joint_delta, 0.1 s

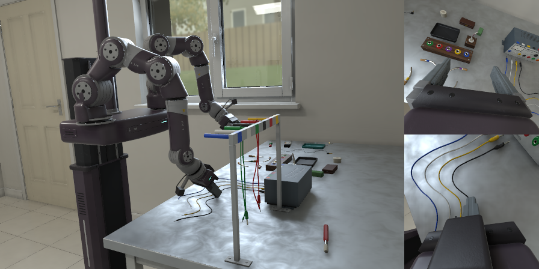R joints -15 43 59 77 -57 -41 1, 396 25 819, 22 62 -75, 94 -33 0, 0. L joints 58 -3 82 94 123 48 10, 354 397 960, 79 8 -61, 13 -99 3, 94. Torso joints 785. Base. Camera 958 -1003 1243, -50 85 -18, 86 50 -6

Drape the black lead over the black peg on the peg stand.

R502458495537488505514500 L500500500501500500500500 B500500500
